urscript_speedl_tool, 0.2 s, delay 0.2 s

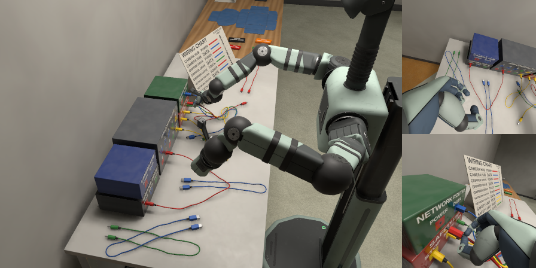R -42 953 1346, -59 80 13, 22 0 98, 0, tips 15 26 91, 16 40 91, 5 37 53, -9 35 47. L 12 716 732, 29 53 80, 70 -69 20, 15, tips 14 -20 90, 14 -58 92, 5 -36 62, -8 -34 55. Base. Camera 1867, -1 65 76, 100 1 0

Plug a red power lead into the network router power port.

speedl(in_tool([0.028, 0.007, 0.023, -0.02, -0.08, 0.00]), a=5) # right
rq_move(255) # right
set_thumb([0.000, 0.000, 0.000]) # right
set_index([0.000, 0.000, 0.000]) # right
set_middle([0.000, 0.000, 0.000]) # right
set_ring([0.000, 0.000, 0.000]) # right
speedl(in_tool([0.000, 0.000, 0.000, 0.00, 0.00, 0.00]), a=5) # left
rq_move(208) # left
set_thumb([0.000, 0.000, 0.000]) # left
set_index([0.000, 0.000, 0.000]) # left
set_middle([0.000, 0.000, 0.000]) # left
set_ring([0.000, 0.000, 0.000]) # left
set_base([0.000, 0.000, 0.00])
